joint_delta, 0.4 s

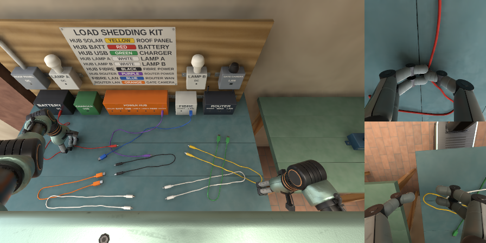R joints -32 33 119 28 -83 -74, 257 -343 77, 0 0 -100, 1 100 0, 37, tips 0 -27 129, 12 26 130, -12 26 130. L joints 37 28 19 26 -61 -34, 484 537 1, 0 0 -100, -100 6 0, 0, tips 0 7 130, 12 -3 130, -12 -2 131. Torso joints 910. Base. Head 0 58. Camera 121 1 817, 52 0 -85, 0 -100 0

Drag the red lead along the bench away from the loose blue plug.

R500500500500500500501t500500500i500500500m500500500 L500500501500500500524t500519500i500481500m500481500 B500500500 E499499
